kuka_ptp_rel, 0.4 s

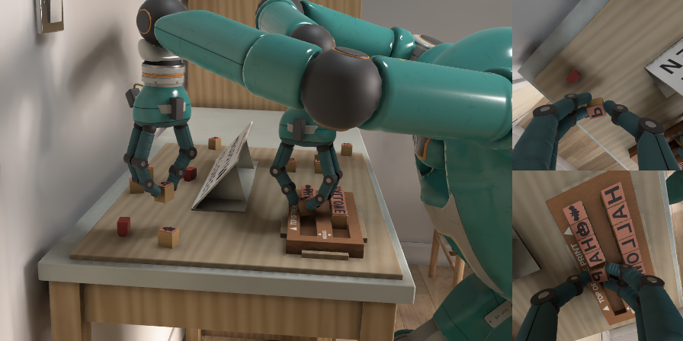R joints 138 27 -83 96 107 -81 -54, 390 119 54, -1 2 -100, -88 47 2, 17, tips 0 -18 146, 12 19 146, -12 15 146. L joints 120 55 -68 76 -86 100 -94, 611 155 89, 1 0 -100, -80 -60 -1, 18, tips 0 17 145, 12 -16 146, -12 -19 147. Torso joints 321. Base. Camera 559 1097 382, -9 -96 -28, -100 8 3

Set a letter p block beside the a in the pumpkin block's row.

R: PTP_REL {A1 0.16, A2 0.32, A3 -0.34, A4 1.58, A5 -1.09, A6 0.30, A7 1.32}
R: GRIP(2.4)
L: PTP_REL {A1 -0.01, A2 0.05, A3 0.01, A4 0.06, A5 0.01, A6 -0.01, A7 0.01}
L: GRIP(2.6)
